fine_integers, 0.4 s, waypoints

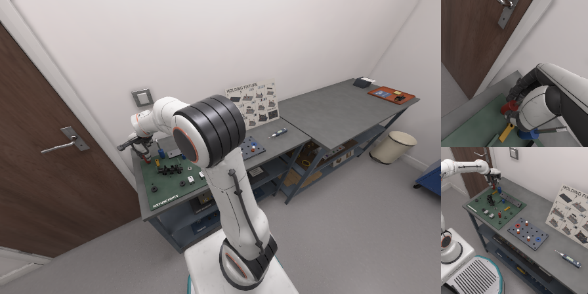R 668 222 69, -1 0 -100, 92 39 -1, 18, tips 21 44 177, 34 84 179, 9 84 178, -14 57 86, -30 57 77. Base. Head -28 45. Camera 13 118 657, 63 -34 -70, -47 -88 0
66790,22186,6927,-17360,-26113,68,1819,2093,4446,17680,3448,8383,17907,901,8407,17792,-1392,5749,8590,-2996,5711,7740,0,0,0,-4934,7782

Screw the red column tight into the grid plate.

66727,22149,9546,-17361,-26119,78,336,2323,6402,17144,3165,7237,17553,814,7699,17524,-1388,5871,8067,-3036,5865,7337,2,-3,0,-4918,7779
